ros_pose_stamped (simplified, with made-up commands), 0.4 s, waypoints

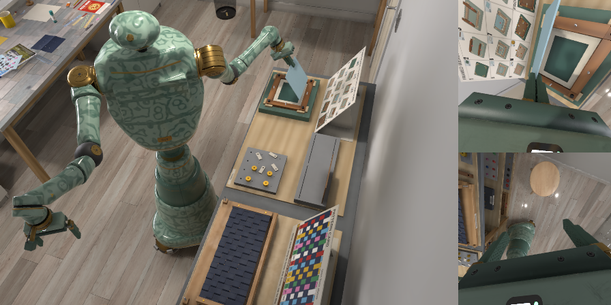R 575 -360 403, 0 1 -100, 0 -100 -1, 110. L -252 674 236, 22 52 -83, -42 -72 -56, 1. Base. Camera 1223 138 1510, -61 7 -79, 19 98 -6
right_pose: {position: {x: 0.5754, y: -0.3603, z: 0.4031}, orientation: {x: -1.000, y: -0.001, z: 0.002, w: 0.004}}
right_gripper: {position: 0.1100}
left_pose: {position: {x: -0.2518, y: 0.6742, z: 0.2359}, orientation: {x: -0.925, y: 0.239, z: -0.044, w: 0.292}}
left_gripper: {position: 0.0009}
base: {forward: 0.0000, left: 0.0000, turn_left: 0.000}

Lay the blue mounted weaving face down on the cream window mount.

right_pose: {position: {x: 0.5758, y: -0.3601, z: 0.4028}, orientation: {x: -1.000, y: -0.001, z: 0.002, w: 0.004}}
left_pose: {position: {x: -0.2805, y: 0.6673, z: 0.1958}, orientation: {x: -0.917, y: 0.236, z: -0.051, w: 0.319}}
left_gripper: {position: 0.0000}
base: {forward: 0.0001, left: 0.0000, turn_left: 0.000}
